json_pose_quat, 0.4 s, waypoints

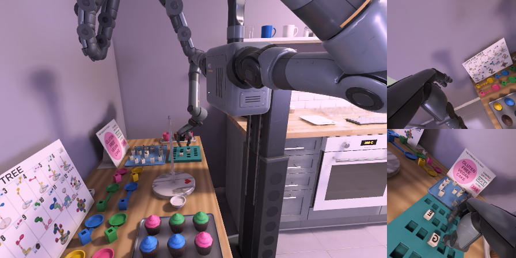R 199 -384 69, 1 -1 -100, 98 -20 1, 16, tips 17 23 123, 26 69 125, 6 43 75, -13 40 66. L 391 464 571, 0 0 -100, -100 0 0, 96, tips 17 13 122, 29 -106 123, 6 -107 125, -18 -107 121. Base. Camera 395 752 549, -21 -93 -31, -97 23 -3
{"right": {"position": [0.199, -0.384, 0.069], "rotation": [0.005, 0.775, 0.632, 0.002], "gripper": 0.016, "thumb": [0.017, 0.023, 0.123], "index": [0.026, 0.069, 0.125], "middle": [0.006, 0.043, 0.075], "ring": [-0.013, 0.040, 0.066]}, "left": {"position": [0.391, 0.464, 0.571], "rotation": [0.000, -0.707, 0.707, 0.000], "gripper": 0.096, "thumb": [0.017, 0.013, 0.122], "index": [0.029, -0.106, 0.123], "middle": [0.006, -0.107, 0.125], "ring": [-0.018, -0.107, 0.121]}, "base": [0.000, 0.000, 0.000]}

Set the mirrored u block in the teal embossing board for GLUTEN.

{"right": {"position": [0.239, -0.417, 0.068], "rotation": [0.005, 0.585, 0.811, 0.003], "thumb": [0.016, 0.024, 0.123], "index": [0.025, 0.068, 0.125], "middle": [0.006, 0.044, 0.074], "ring": [-0.013, 0.040, 0.067]}}
